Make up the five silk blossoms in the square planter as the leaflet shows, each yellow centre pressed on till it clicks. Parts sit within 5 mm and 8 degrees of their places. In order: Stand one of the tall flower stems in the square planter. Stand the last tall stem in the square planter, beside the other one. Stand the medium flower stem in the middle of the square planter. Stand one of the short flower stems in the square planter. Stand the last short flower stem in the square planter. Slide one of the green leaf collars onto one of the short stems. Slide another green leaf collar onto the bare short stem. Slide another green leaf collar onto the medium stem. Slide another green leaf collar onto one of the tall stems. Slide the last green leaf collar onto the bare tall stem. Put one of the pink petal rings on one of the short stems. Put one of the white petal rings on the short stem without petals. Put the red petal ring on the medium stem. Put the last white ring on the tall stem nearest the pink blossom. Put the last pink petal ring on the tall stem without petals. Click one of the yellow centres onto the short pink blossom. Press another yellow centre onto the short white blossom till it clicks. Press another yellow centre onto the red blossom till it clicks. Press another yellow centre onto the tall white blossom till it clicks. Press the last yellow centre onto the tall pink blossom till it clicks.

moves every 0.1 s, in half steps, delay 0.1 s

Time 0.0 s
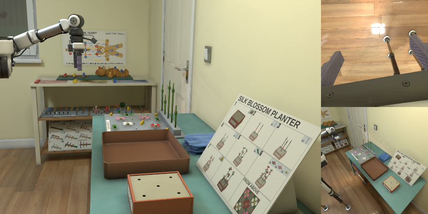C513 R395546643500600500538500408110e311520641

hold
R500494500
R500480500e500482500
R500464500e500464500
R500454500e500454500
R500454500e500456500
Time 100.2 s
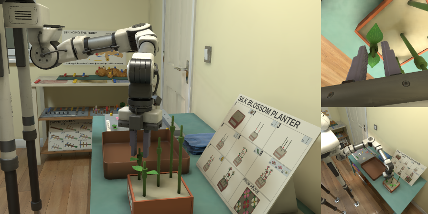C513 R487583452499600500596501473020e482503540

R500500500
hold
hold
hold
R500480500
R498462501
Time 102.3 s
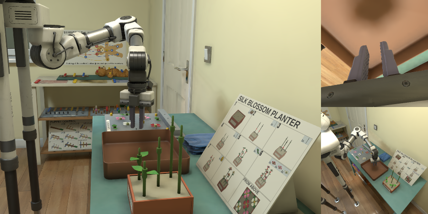C513 R480582517500600499597500477020e463494598

R479520608500498500500
R479520608
R479520608502498499500
R477522607503496501500
R474522606
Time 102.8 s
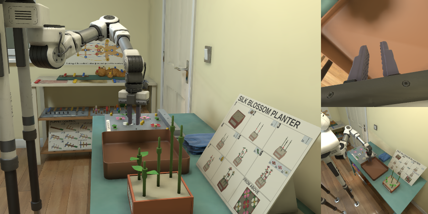C513 R474587546500600499598500479020e440493619

R471522605500498500500e393530554
R471522605500498500500e388536549
R469522604e391518534
R466522603502496499500e396502521
R463522603
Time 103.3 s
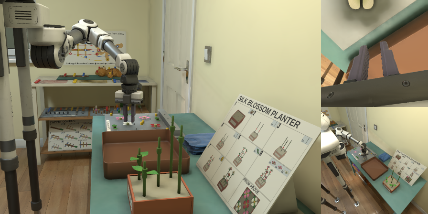C513 R466593575500600499598500481020e411498632

R460522600
R455522600501498502500
R451522596
R446520587502498499500
R447518575502498499500
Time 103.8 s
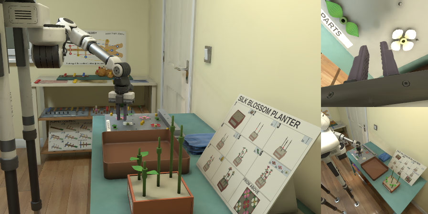C513 R454600601500600499599500483020e384497634

R456514554
R470508534
R484504517
R494502505
hold
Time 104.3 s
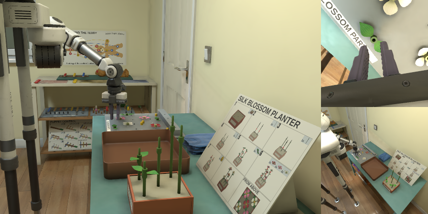C513 R446602612500600500599500484020e371496631

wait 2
R500508500500498500500
R500516500500496500500
R500526500
R500530500500498500500
R500530500
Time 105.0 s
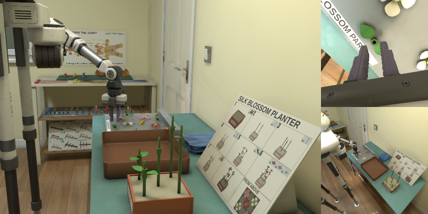C513 R446606612500600500599500485020e372499632

R500526500500498500500
R500520500
R500512500500500500487
R500506500
R500504500
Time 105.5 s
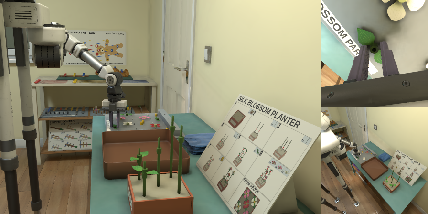C513 R446612612500600500599500486020e373503633

hold
hold
hold
hold
hold
R500490500
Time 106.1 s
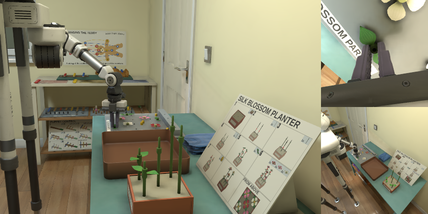C513 R446612612500600500599500486012e374503633

R499478498
R502460495
R503450489e493470490
R504454487e491474491
R505466488
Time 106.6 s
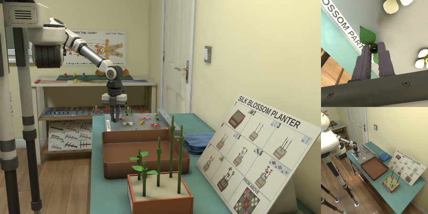C513 R446603610500600500599500486012e372498632

R503482494
hold
hold
hold
R514494488500502500500
R528488472500504500500
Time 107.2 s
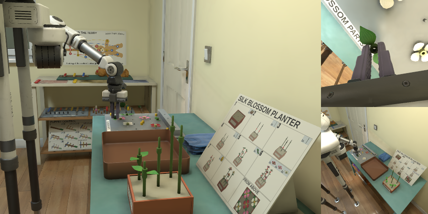C513 R447600609500600500599500486012e372495631

R543480453500508500500
R553472436500510500500
R556468421500512500500
R553466411500512500500
R546466406498512501500e583512504
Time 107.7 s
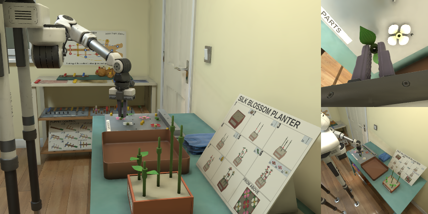C513 R458593595500600500598500479012e387494633

R542468404498512501500e582532507
R537470402500512500500e591522498
R533470399500514500500
R530470397500514500500
R528472398498512501500
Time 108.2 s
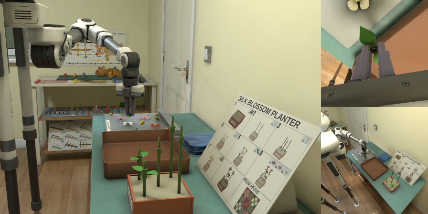C513 R469585569499600500595501468012e412496632

R526472398498512501500
R523472398499512498500
R522472396499512498500
R520474395500514500500
R518474396498514501500
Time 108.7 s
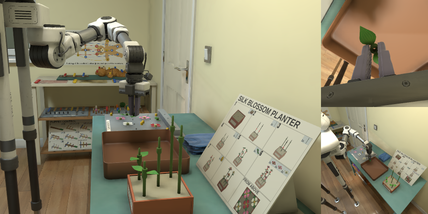C513 R476577541500600500590500457012e440494620

R519474393498512501500
R519476393500512500500
R517476394499512498500
R517476394497512499500
R515476395498512501500
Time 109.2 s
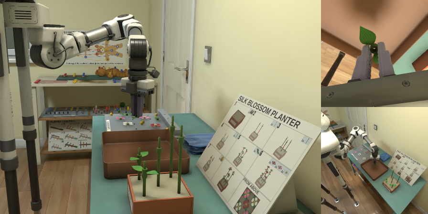C513 R480570512499600500584501446012e462492598

R516478397500512500500
R519480398499512498500
R518480400499512498500
R519480402500512500500
R518482405500512500500
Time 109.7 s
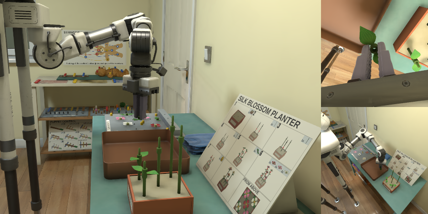C513 R485564484499600500578501437012e475492573

R520486408497512499500
R523486414497510499500
R525488417499510498500
R528490420499510498500
R532492427500510500500
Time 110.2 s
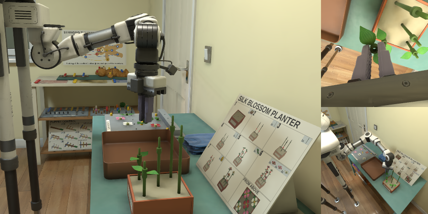C513 R491560460498600500571501429012e480494549

R538496435500508500500
R545500443499506498500
R543504462499504498500
R535506482
R521504493
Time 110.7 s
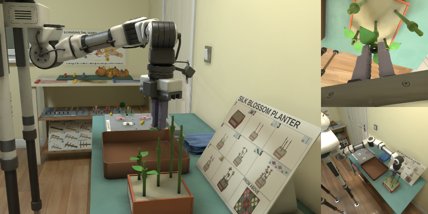C513 R501559443498600501566502425012e479498530

R511500499
hold
R500500500
hold
hold
R490508503
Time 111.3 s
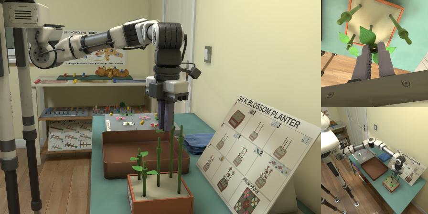C513 R504560442499600500566501425012e479499529

R480516506
R482518505
R488514502
R494512501
R498510501
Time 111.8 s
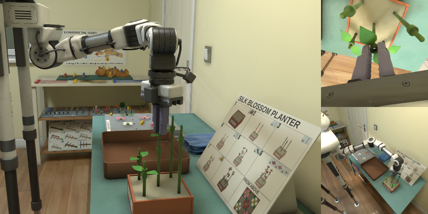C513 R500563443499600500566501425012e480500531

R500510500
R500510500
hold
hold
R500500500
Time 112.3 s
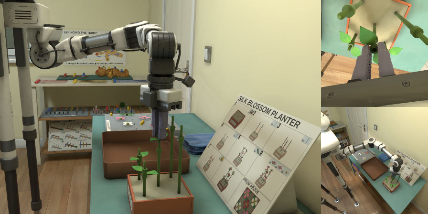C513 R500566443499600500566501425012e480501531

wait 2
R500506500
R500510500
R500516500
R500520500
R500520500
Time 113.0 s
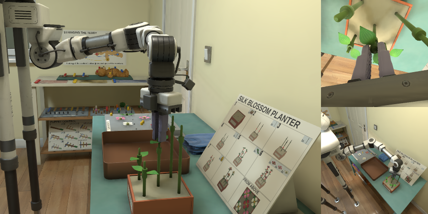C513 R500568443499600500566501425012e480502531

R500516500500500500515
R500510500500500500508
R500506500
hold
hold
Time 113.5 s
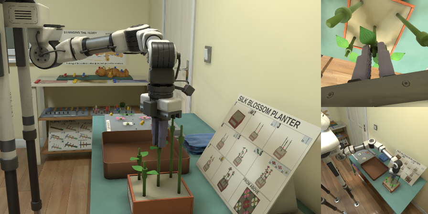C513 R500572443499600500566501425019e481504531

hold
hold
hold
hold
R500482500
R498462501
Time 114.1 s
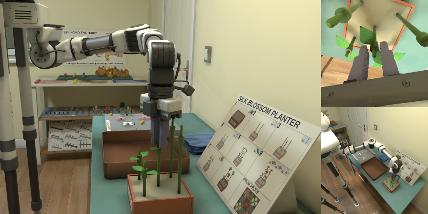C513 R500572443499600500566501425020e481504531

R497454506
R496458518500498500500
R492470545500496500500
R486482573500492500500
R484494594500490500500
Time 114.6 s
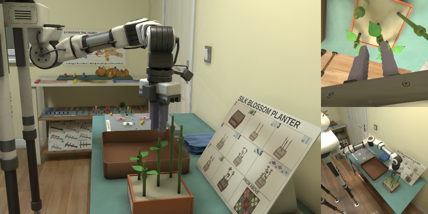C513 R499561448499600500567501426020e480498536

R482502604500490500500
R479510608501490502500
R480512609501490502500e479484603
R482514609500490500500
R482514609500490500500
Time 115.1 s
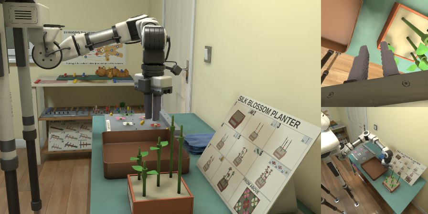C513 R494562475499600500573500432020e478494564

R484516608501490502500
R486518607501490502500
R486518607501490502500
R484518608501490502500
R487520608503490501500
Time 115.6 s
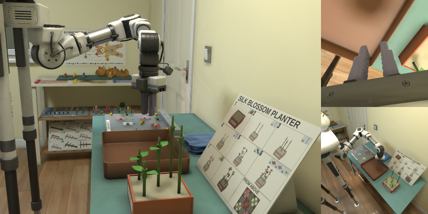C513 R490566505499600499580500439020e467493591

R488522608502490499500
R488522608500490500500
R488522608501490502500
R490522607501492502500
R490522607500490500500
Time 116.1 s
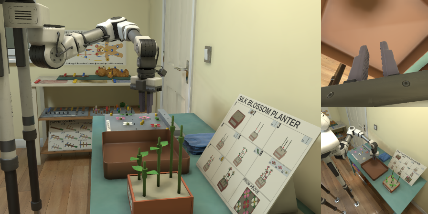C513 R487572534500600499585500447020e448495614

R492522606502490499500
R493522607502490499500
R495524607500490500500
R495524607500490500500
R497524607501490502500
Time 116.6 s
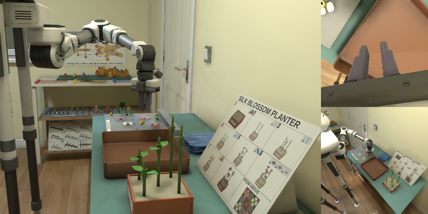C513 R485578563500600499589500455020e426498628

R499526606503490501500
R499526606502490499500
R501526606500490500500
R504526606500490500500
R506526607502490499500
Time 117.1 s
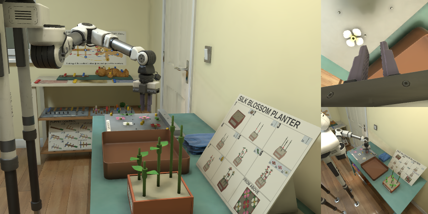C513 R484585592500600499593500464020e408502634

R508528606502490499500
R510528605502490499500
R513528604500490500500
R518528603500490500500
R522530603502490499500
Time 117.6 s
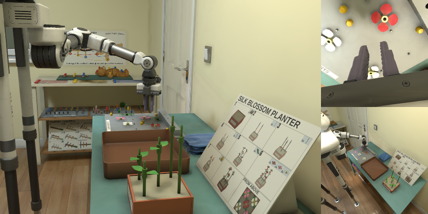C513 R487593620500600499596500473020e402508636

R526530602502490499500
R528528593502490499500
R531526581502492499500
R526518559
R519512537
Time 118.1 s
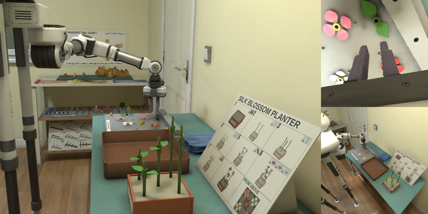C513 R494601646500600499598500481020e408516636

R512504519
R506502508
hold
hold
hold
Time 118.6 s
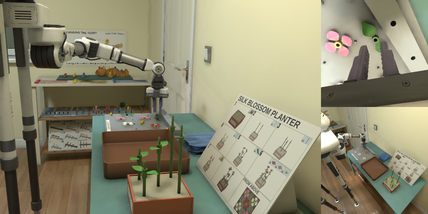C513 R497602652500600499598500481020e411518635

R501506497
R502516495
R502526495
R503532496
R501532497
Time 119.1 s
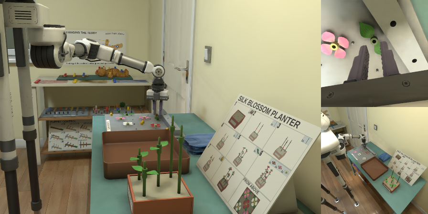C513 R497606651500600500598500481020e412520635

R499528498
R500518500
R500510500500500500487
R500506500
R500504500
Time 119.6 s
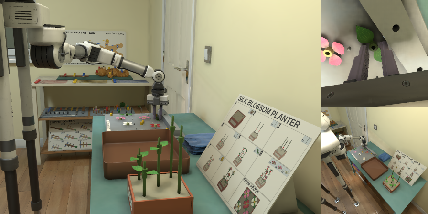C513 R497612650500600500598500481020e413523635

hold
hold
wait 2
R500502500501500502495
hold
hold
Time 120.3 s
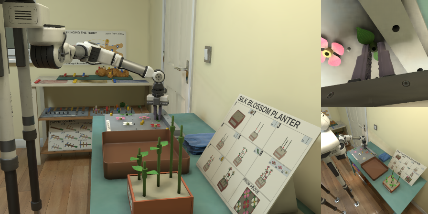C513 R497612650500600500598500481012e413523635

R500490500
R500476500
R500458496
R501450488
R500454487
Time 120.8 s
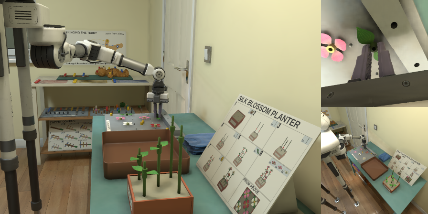C513 R497607650500600500598500481012e413521635

R500466487
R502482490
hold
hold
hold
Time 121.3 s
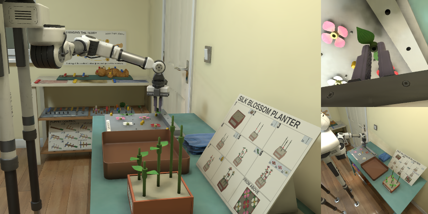C513 R497600647500600500598500481012e412516635

R501492481500502500500
R504482460500504500500
R507470435500506500500
R508462415500508500500
R510458402498510501500
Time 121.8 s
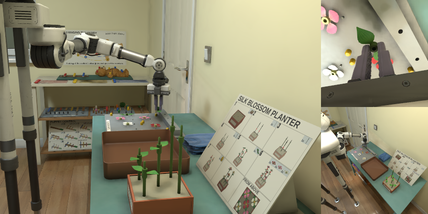C513 R498595637500600500598500478012e411513635

R512458397498512501500
R513460394498512501500
R512460392498512501500
R512460392498512501500
R512462392498510501500
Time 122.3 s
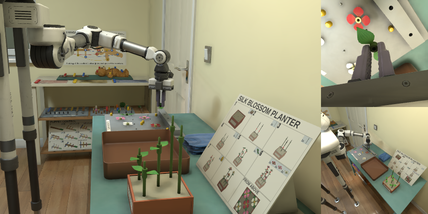C513 R501584609499600500595501467012e416505633

R512464392498510501500
R512464392498512501500
R512464392498512501500
R512464392498510501500
R512466392498510501500
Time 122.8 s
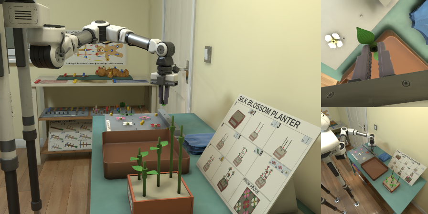C513 R504574579498600499591501458012e428498627

R513466392500512500500
R512468390500512500500
R512468390498512501500
R511470391498512501500
R511470391498510501500
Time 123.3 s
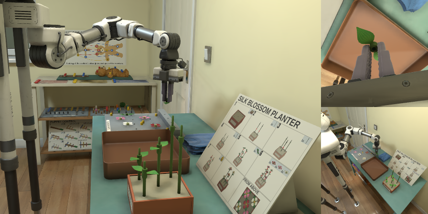C513 R507565550498600499586502448012e445494616

R512470390497510499500
R512472390497512499500
R511472391500512500500
R511474391500512500500
R512474390497510499500
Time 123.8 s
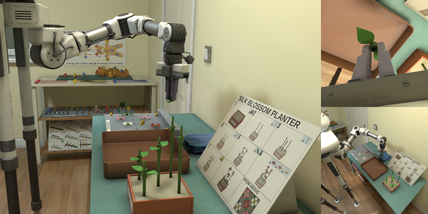C513 R510557520497600499580502440012e461491598

R512476390498510501500
R511478391498512501500
R512480392499512498500
R511482395499510498500
R509484396497510499500
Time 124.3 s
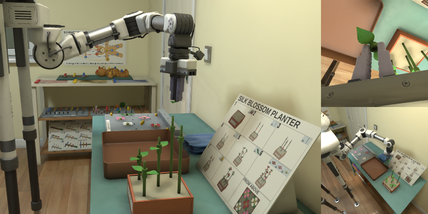C513 R513551491497600498573501432012e474491575

R510486398497510499500
R511488400500510500500
R510490402500510500500
R510492402499510498500
R508494403497508499500
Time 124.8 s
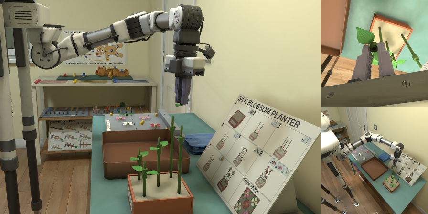C513 R516547463496600498566502425012e479493548

R509498405497508499500
R509504409499510498500
R508506415499508498500
R505508432
R505508454499502498500
